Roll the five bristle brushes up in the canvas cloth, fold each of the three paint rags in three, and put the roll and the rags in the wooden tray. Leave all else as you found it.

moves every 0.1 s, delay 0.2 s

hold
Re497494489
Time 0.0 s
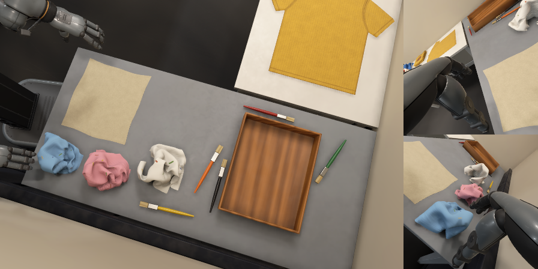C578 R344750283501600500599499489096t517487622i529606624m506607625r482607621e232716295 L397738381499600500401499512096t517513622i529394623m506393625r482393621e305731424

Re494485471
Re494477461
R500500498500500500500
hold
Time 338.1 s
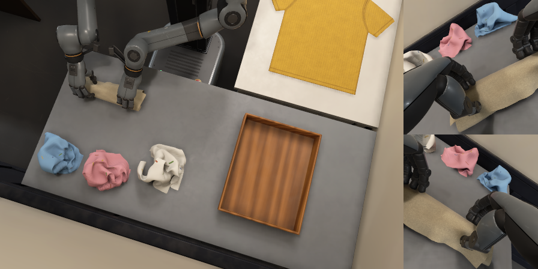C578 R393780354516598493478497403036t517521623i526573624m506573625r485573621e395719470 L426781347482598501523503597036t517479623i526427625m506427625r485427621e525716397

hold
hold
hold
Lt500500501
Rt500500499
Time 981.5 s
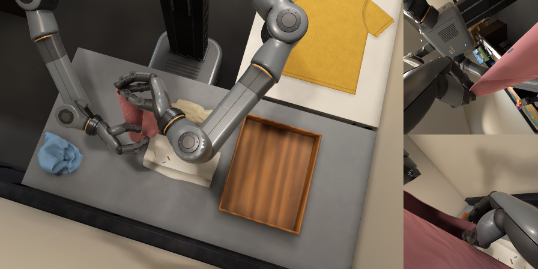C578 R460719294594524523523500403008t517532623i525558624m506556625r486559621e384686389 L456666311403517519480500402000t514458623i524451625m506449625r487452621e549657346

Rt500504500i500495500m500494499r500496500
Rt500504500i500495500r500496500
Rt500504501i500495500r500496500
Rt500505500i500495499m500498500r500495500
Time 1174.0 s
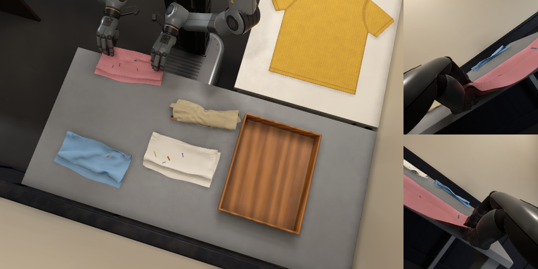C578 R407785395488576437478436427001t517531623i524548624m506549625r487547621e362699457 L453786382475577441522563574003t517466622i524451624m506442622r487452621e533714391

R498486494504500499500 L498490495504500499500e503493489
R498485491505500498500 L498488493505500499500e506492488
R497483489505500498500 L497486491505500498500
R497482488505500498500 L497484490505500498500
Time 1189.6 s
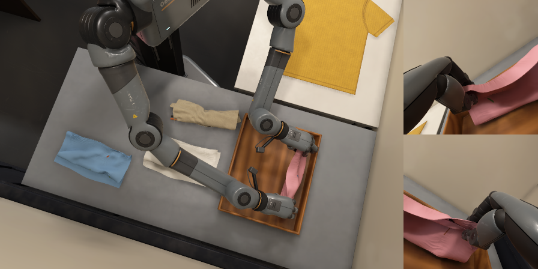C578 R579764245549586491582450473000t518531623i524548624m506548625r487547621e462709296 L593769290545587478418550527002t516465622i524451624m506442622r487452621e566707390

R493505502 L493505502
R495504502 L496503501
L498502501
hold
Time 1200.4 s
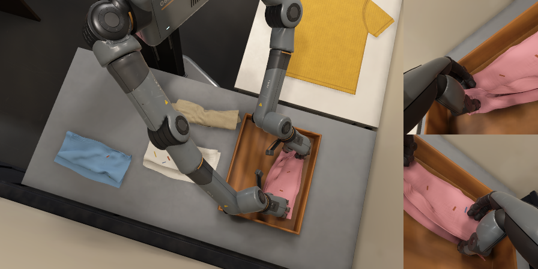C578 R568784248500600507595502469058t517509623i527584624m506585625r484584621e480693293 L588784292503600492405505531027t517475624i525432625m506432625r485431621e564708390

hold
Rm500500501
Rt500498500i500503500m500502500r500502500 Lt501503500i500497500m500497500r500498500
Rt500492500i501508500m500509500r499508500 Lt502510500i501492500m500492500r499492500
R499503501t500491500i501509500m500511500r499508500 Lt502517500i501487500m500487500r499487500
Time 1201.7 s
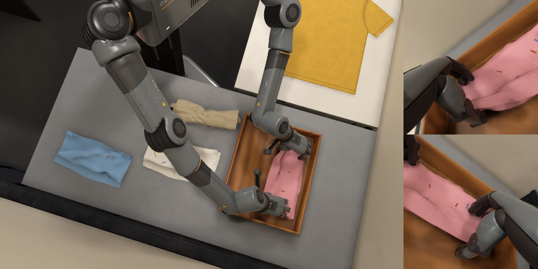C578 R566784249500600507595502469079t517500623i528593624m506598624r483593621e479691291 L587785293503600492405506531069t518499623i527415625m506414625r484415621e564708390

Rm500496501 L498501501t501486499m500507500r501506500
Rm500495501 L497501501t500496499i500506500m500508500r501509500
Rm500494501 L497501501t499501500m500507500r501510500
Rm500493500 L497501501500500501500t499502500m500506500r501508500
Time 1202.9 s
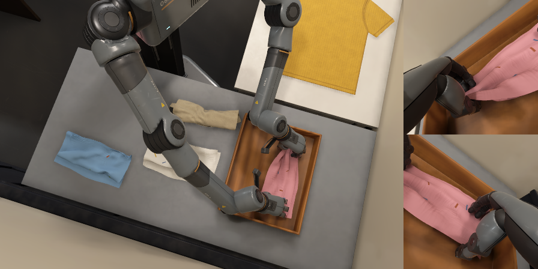C578 R566784249500600507595502469076t517500623i528593624m506592624r483593621e478690290 L584785294502600492405505531030t517478623i525432624m506431624r486436621e564709392

L497498501t500502500i500495500m500496500r499492500
L496497501500500501500t500503500i501493500m500494500r499489500
L496495501500500502500m500495500r499491500
Rm500500501 L498494500
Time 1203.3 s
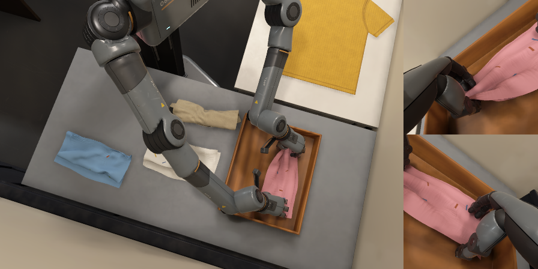C578 R566784249500600507595502469076t517500623i528593624m506592625r483593621e478690290 L583785294501600493405504531032t517479623i526430625m506430624r486434621e565709392

Rm500501500 L500493499501500501500e505495499
L502493499
L504492498
L504492498500500501500
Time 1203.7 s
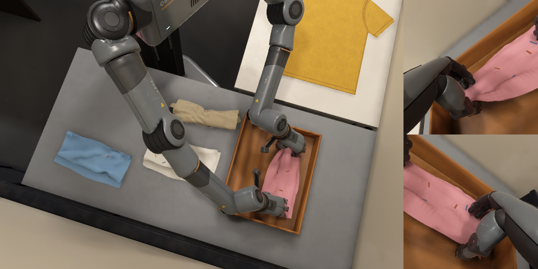C578 R566784249500600507595502469076t517500623i528593624m506592625r483593621e478690290 L582782294499600493405502531039t517481623i526425625m506425624r485425621e566708392

L503492498
Rm500501500 L503494499
L503495499
hold
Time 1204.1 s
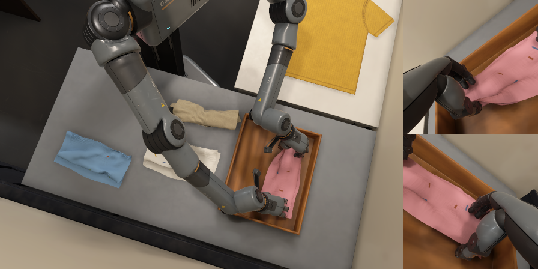C578 R566784249500600507595502469076t517500623i528593624m506592625r483593621e478690290 L584778293499600493405501531039t517481623i526425625m506425624r485425621e568707393

hold
hold
Rm500501500
L500500500500500501500
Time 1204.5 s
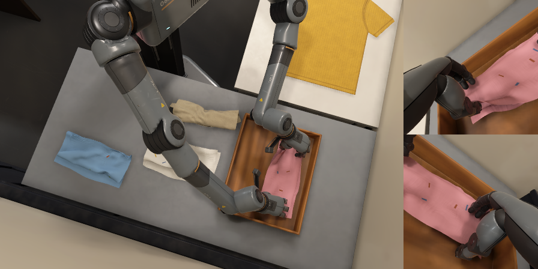C578 R566784249500600507595503469076t517500623i528593624m506592624r483593621e478690290 L584777293499600493405501531039t517481623i526425625m506425624r485425621e568706393

Rm500502501
hold
hold
hold
L498502501501500501500
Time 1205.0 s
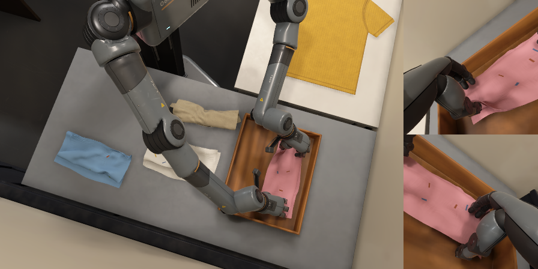C578 R566784249500600507595503469076t517500623i528593624m506593624r483593621e478690290 L584777293498600493405500531039t517481623i526425625m506425624r485425621e568706393

L496504502501500502500
L493505503501500503500
L492506505501500504500
L491506505501500504500
L491505505501500503500
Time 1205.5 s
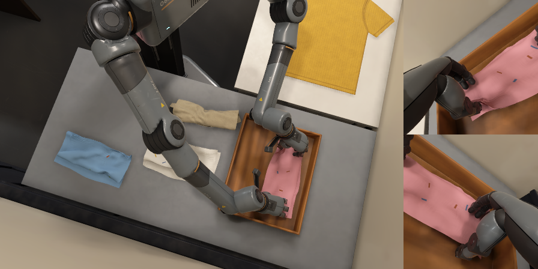C578 R566784249500600507595502469076t517500623i528593624m506593625r483593621e478690289 L582778294495600494405497531039t517481623i526425625m506425624r485425621e568707393

Rm500503500 L491506505501500503500
L491506505
L490505505501500502500
L490504504
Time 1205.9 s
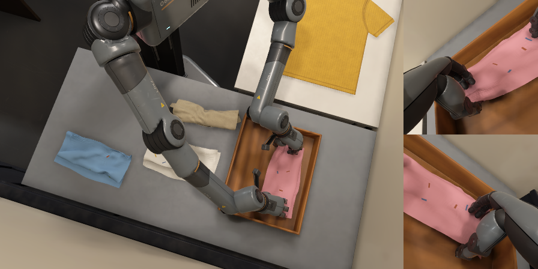C578 R566784249500600507595502469076t517500623i528593624m506593625r483593621e478690290 L578781297490599496405492531039t517481623i526425625m506425624r485425621e568708395

Rm500502501 L490503504e501500501
L489502503
L490501503
L490501503
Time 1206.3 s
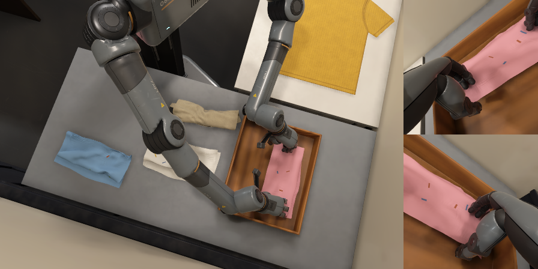C578 R566784249500600507595502469076t517500623i528593624m506593624r483593621e478690290 L573782299488599496405490531039t517481623i526425625m506425624r485425621e567709396

L492501503
L494501502
L497501501
Rm500503500
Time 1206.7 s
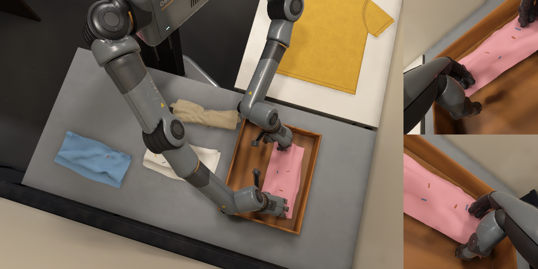C578 R566784249500600507595502469076t517500623i528593624m506593625r483593621e478690290 L569782300488599496405490531039t517481623i526425625m506425624r485425621e567710397

hold
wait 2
R499499501t500504500i500496500m500498500r500496500 L499496499t500503500i500497500m500497500r500497500
R498495501500500500500t500510500i499490500m500492500r501491500 L497491499500500499500t500506500i500495500m500495500r500495500
R497489501t500513500i499488500m500488500r501488500 L495486499500500498500
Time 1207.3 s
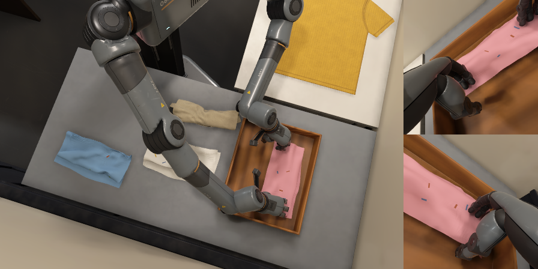C578 R566784249500600507595502469076t517500623i528593624m506593624r483593621e478690290 L568783301488599496405490531039t517481623i526425625m506425624r485425621e567711398

R497484501500500499500t500506500i499494500m500489500r501494500 L493482499499500497500
R496482501500500498500t500505500i500496500m500495500r500496500 L493480500499500497500
R496483502t500502500m500500499r500495500 L493481500499500497500
R492481504499501498500t500511500i499493500m500498500r500498500 L492481501499500497500
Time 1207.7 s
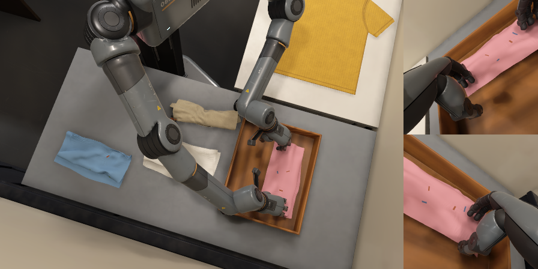C578 R565780249500600507595502469055t517511623i527582624m506583625r484582621e475684285 L566777300491599496405493531050t517486623i527421625m506420624r485420621e568710398

R486479506499502497500t500501500i500499500m500499500 L491481502499501496500e505496501
R478476508499502497500t500508499i500495500m500496500 L489479504498503495500e506495502
R473474511499502497500t500496500i500503500m500499500 L487479506498503495500e505497503
R472473513499503496500i500502500 L486479507498503495500
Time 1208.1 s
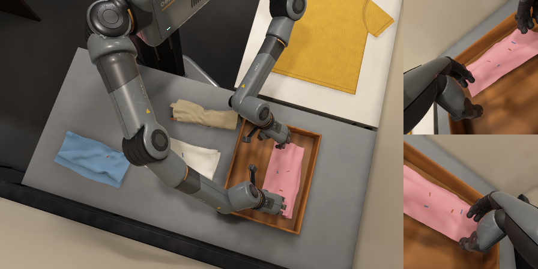C578 R561771251504600506595498468045t517517623i526577624m506580624r485579621e467673279 L563768300496600494405498532050t517487623i527420625m506420624r484420621e569709398

R472474513499503496500m500501500 L487479506498504495500
R472473513499503496500 L488479506498504495500
R473475512499503496500 L488481506499503495500
R478479510499503497500 L490484505499502495500
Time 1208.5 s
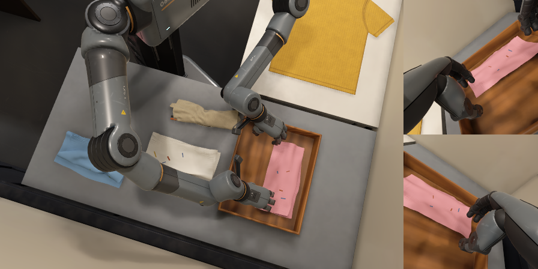C578 R549760256510599503593491464048t517514623i527579624m506579624r484580621e453659275 L558759303504599490407507537050t517487623i527420625m506420624r484420621e571708400

R484485507500502498500 L493488503499502497500
R492493504 L497495501
L500499500
R501501500 L501501500500500500500
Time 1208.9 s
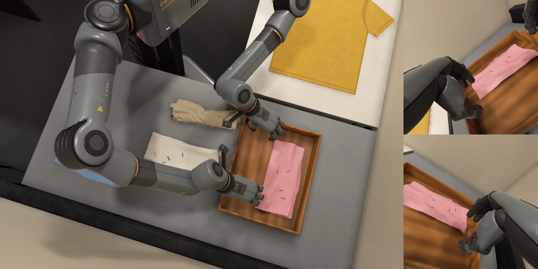C578 R539750260516599501590486460049t517514623i527579624m506580624r484580621e441651275 L553752305510599488409514540050t517487623i527420625m506420624r484420621e572707400

R501500500500500500500
hold
hold
B499500495
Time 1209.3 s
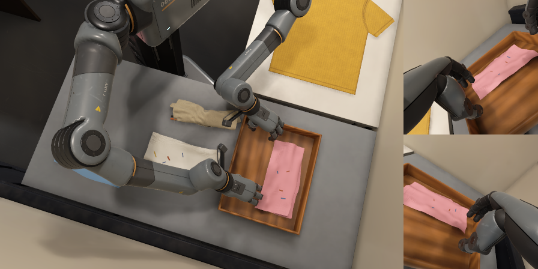C578 R539750260516599501590486460049t517514623i527579624m506580624r484580621e440650275 L554752305510599488410514540050t517487623i527420625m506420624r484420621e572707400

B498500487
B497500477
R498500499 L498499500 B497500468
B495500460
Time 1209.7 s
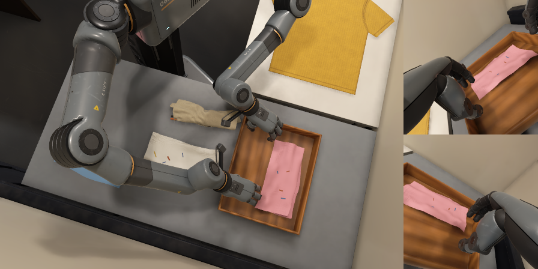C578 R537750259516599501590486459049t517514623i527579624m506580624r484580621e438650276 L552752304509599488410514541050t517487623i527420625m506420624r484420621e571707399

L498499499 B494500452
B493500445
R499499501 B493500439
B492501434
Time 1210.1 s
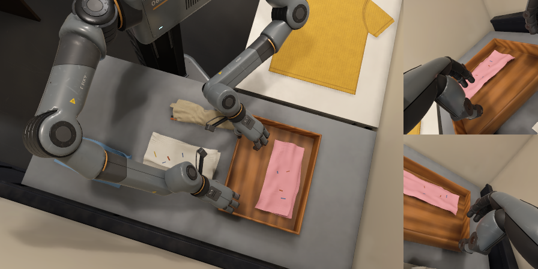C578 R521750254516599499586486450049t517514623i527579624m506580624r484580621e422650282 L541752298508599487414514550050t517487623i527420625m506420624r484420621e569707388

R499500500 L499500500 B491501429
B490501425
B490501422
B490501418
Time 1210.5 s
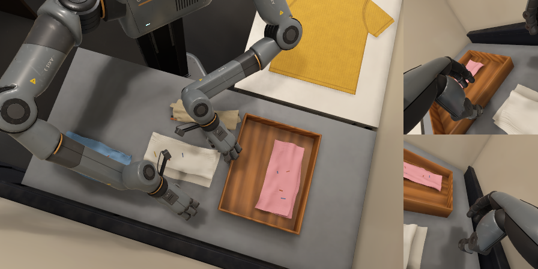C578 R485750249515599496573486433049t517514623i527579624m506580624r484580621e397650296 L514751287505599486427514567050t517487623i527420625m506420624r484420621e562707371

B490501418
R500500501 B489501418
B489501420
B490501422
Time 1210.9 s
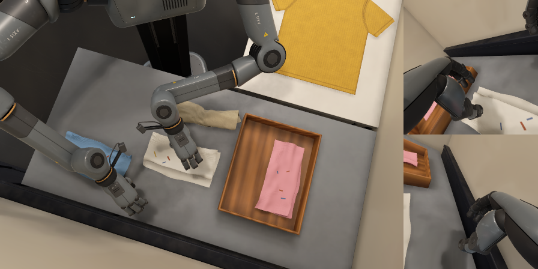C578 R445750253514599492554486417049t517514623i527579624m506580624r484580621e370651320 L482751283502599485446514583050t517487623i527420625m506420624r484420621e549707353

B491501425
B491501428
B492501434
B492501440
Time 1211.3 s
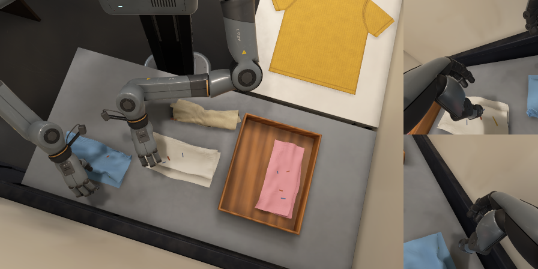C578 R407750267512599489533486407049t517514623i527579624m506580624r484580621e351651349 L450751287498599485467514593050t517487623i527420625m506420624r484420621e532707338

R501499500 L501500500 B493501447
B494501453
B495501461
B496500469
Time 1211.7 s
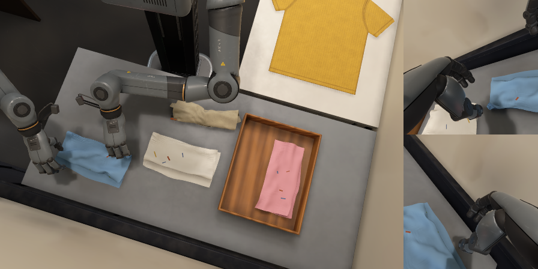C578 R380750283509599487515486402049t517514623i527579624m506580624r484580621e341651375 L426751295495599485485514598050t517487623i527420625m506420624r484420621e516707330

R501500499 L501500499 B498500479
B499500487
R502501498 L502500499
hold
